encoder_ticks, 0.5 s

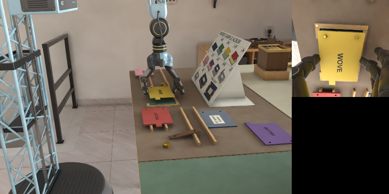R joints 13 61 1 114 -14 4 -2, 585 -113 44, 0 0 -100, 100 7 0, 100, tips 0 -64 176, 30 94 176, 0 60 178, -30 95 176. Torso joints 796. Camera 526 -1330 448, -1 94 -34, 100 -1 -3
2196,2747,2060,3349,1883,2097,2026,100,0,-64,176,30,94,176,0,60,178,-30,95,176,796

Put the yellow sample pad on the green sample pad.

2194,2759,2057,3343,1884,2089,2027,86,0,-51,176,30,94,176,0,41,177,-30,96,176,796
